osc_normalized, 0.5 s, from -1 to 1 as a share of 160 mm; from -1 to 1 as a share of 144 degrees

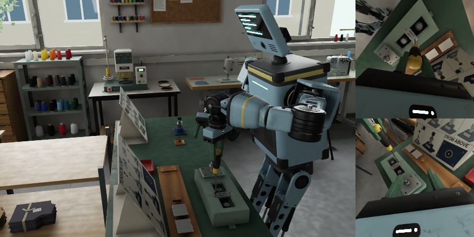R 391 61 1069, 42 73 -54, 87 -50 1, 64. L 399 292 1089, 0 -1 -100, 81 58 0, 33. Base. Camera 711 1286 1619, -15 -93 -34, -99 17 -2

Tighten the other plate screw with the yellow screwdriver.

[0.000, 0.000, 0.000, 0.000, 0.000, 0.000, -0.16, 0.002, 0.000, -0.001, -0.001, 0.001, -0.438, 0.65, 0.000, 0.000, 0.000]
